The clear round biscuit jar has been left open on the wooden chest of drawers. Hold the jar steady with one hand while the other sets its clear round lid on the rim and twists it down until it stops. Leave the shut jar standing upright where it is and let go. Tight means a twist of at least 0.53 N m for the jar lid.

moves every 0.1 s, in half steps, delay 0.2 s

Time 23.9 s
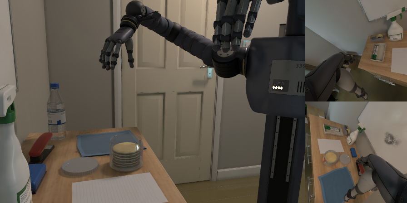C511 R474511470500600500449500414096t515488623i521606624m504606625r487607622l472604602e524477559 L538495376500600500550500587096t515512623i521394624m504394625r487393622l472396602e627471384

hold
R500504500 L500504500
R500518500e500518500 L500518500e500518500
R500534500e500536500 L500534500e500536500
R500546500e500544500 L500546500e502544498
R500550500e500542502 L500550500e501544496
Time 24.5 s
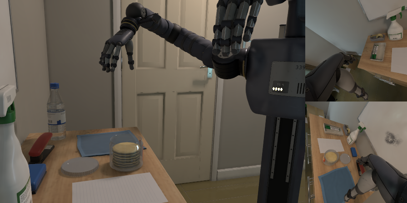C511 R474515470500600500449500414096t515488623i521606624m504606625r487607622l472604602e524481559 L538499376500600500550500587096t515512623i521394624m504394625r487393622l472396602e627476384

R502544500e500538500 L502544500e502540498
R502538500e500538500 L502538500e500538500
R500536500e500538500 L500536500e500538502
R500538500e500540500 L500538500e498540502
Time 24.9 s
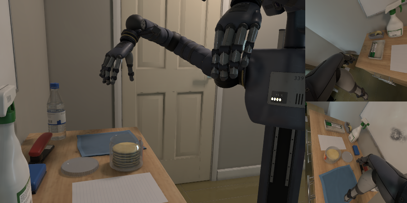C511 R474525470500600500449500414096t515488623i521606624m504606625r487607622l472604602e525489560 L538509376500600500550500586096t515512623i521394624m504394625r487393622l472396602e627485383

R500534500e500540498 L500534500e498538502
R500522500e500534498 L500522500e499530504
hold
hold
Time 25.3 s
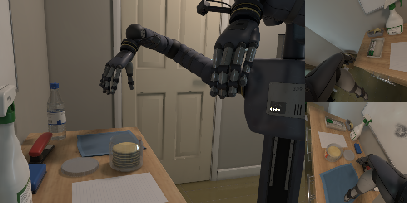C511 R474533470500600500449500414096t515488623i521606624m504606625r487607622l472604602e524498559 L538517376500600500550500587096t515512623i521394624m504394625r487393622l472396602e627493384

hold
hold
hold
Ri500501500
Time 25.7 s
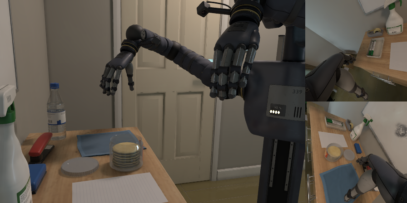C511 R474532470500600500449500414096t515488623i521606624m504606625r487607622l472604602e524498559 L538516376500600500550500586096t515512623i521394624m504394625r487393622l472396602e627493384

Rt500495498i500507497m500503498r500501499
Rt498487494i500513493m500511494r500507496l500503498
Rt499481488i500523485m500519488r500514492l499509493
Rt502481485i500522484m500519486r500516490l498517486
Rt500488489i500512490r500516488l498518483
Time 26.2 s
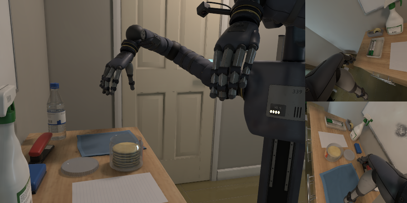C511 R474533470500600500449500414096t514476618i521618619m504617619r487613618l472607601e524498559 L538516376500600500550500586096t515512623i521394624m504394625r487393622l472396602e627493384

Rt501494494i500504494m500507494l498513487
Rt500498498i500500498r500507494
Rr500503497l499503496
Li500499500
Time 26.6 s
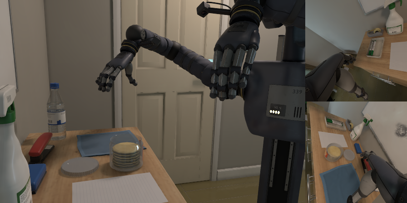C511 R474533470500600500449500414096t515464607i521629607m504630609r487629606l470624585e524498559 L538517376500600500550500587096t515512623i521394624m504394625r487393622l472396602e627493384

Lt500505498i500493497m500497498r500499500
Lt500513493i500485492m500489494r500493496l500497498
Lt501519488i500480487m500483489r500487492l499491494
Lt500519487i500481486m500483488r500484489l498483486
Lt498512489r500484488l498482484
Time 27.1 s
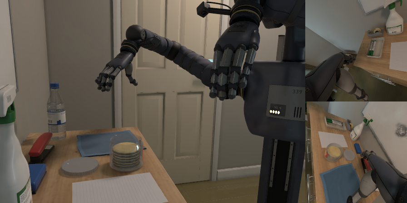C511 R474533470500600500449500414096t516464606i521630607m504630608r487631605l470624585e524498559 L538517376500600500550500587096t515520619i521386621m504387622r487389620l472395602e627493384

Lt499506494i500494493m500492493
Lt500502497m500495496r500493494l499494493
hold
R499502494500498500500t500505505i500493506m500493506r500493506l502493507 L497504505503500504500t500496504i500505504m500505504r500505504l502505505
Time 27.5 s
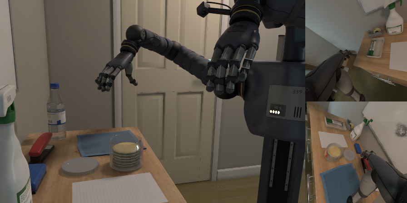C511 R474533470500600500449500414096t516464606i521630607m504630608r487631605l470624585e524498559 L538517376500600500550500586096t514536607i521371608m504372610r487371607l470377586e627493384

R492512477500492500500t500512510i500488510m500488510r500488510l502489511 L482516514509502513500m500505504r500505505l502505505
R482524459500484500500m500487510r500488510l502490510 L468530525516506521500t500496504m500505504r500505504
R471534443500478500500t500510506i500490507m500494504 L454544533524508530500t500496503i500504504m500505504r500505503l501502502
R469538435500476500500t500506503i500495503m500494503r500494504 L448550539527508533500i500504503
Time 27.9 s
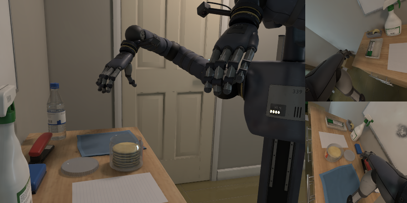C511 R473534467500600500453500412096t515471613i521622614m504622616r487622612l472614595e519501556 L535519379494600505551499586096t515533610i521375611m504375612r487374609l471380589e627496382

R472534438500476500500t500504502i500498501m500499500 L452548536526508532500t500497502
R475530444500478500500t500499500i500498501m500497502r500498501 L458542535524508530500i500501501m500499500l500501501
R476528452498480500500t500495497i500499501e440616434 L461538532522506528500t500502499m500500501r500499500l500499499
R478528459498484500500t499500500e448644422 L465538529519506525500t500499500m500501500r500500501l500500501
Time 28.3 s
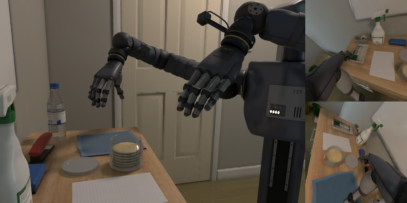C511 R466542454500600500470501405096t515479618i521615618m504616619r487615617l472612597e505514544 L524529387472593525557495582096t515529613i521379614m504379616r487378612l471382591e627509377

R480526461500486500500t500509503i500497501m500498500 L466536525517504523500t500492504i500505502m500504501
R484524458500484502500t500501500i500501500m500500501 L470534524516504521500t500498502i500501501m500501500
R483526454500482502500t500502501i500501500m500500501 L468536525519506523500t500497502i500503502m500501501
R477538443500478502500t500507502i500496502m500497501 L456552535525508532500t500494503i500505502m500502501
